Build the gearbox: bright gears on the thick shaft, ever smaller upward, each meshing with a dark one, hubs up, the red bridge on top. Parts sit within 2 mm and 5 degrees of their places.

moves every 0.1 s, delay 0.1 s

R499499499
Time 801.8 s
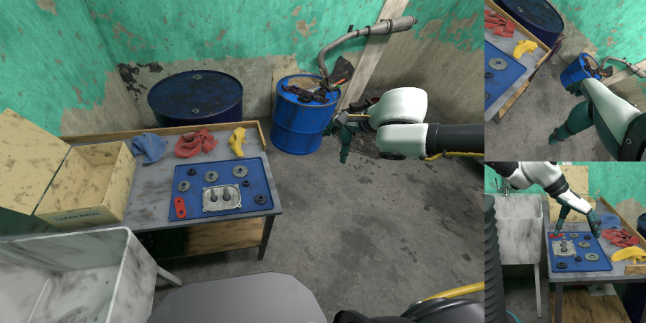C548 R570606357500600500487500599096t515488623i521606624m504606625r487607622l472604602e614525270 E492548

B499500503
B497501512
R498498500 B494502525
B491503537
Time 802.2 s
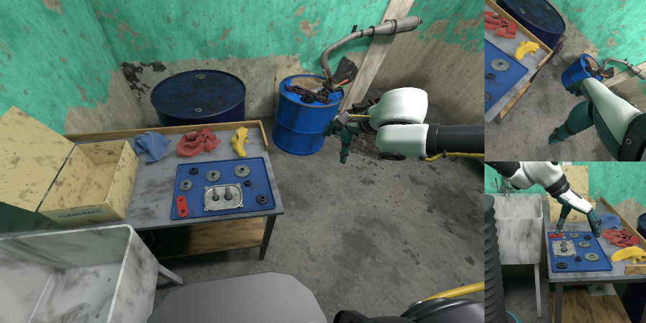C548 R570606357500600500487500599096t515488623i521606624m504606625r487607622l472604602e615526269 E492548

B488504548
B486505558
B484505566
B483505571
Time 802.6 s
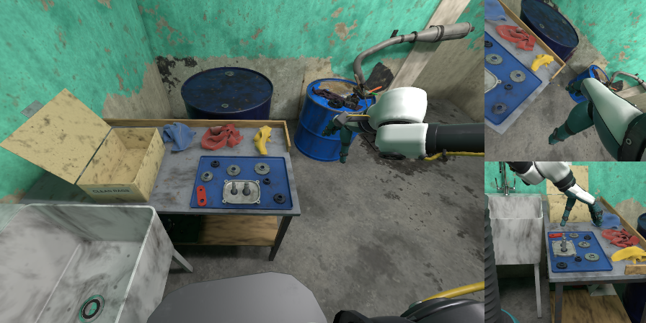C548 R570606357500600500487500599096t515488623i521606624m504606625r487607622l472604602e615525268 E492548

B482505575
B481506578
B481506578
B482505574
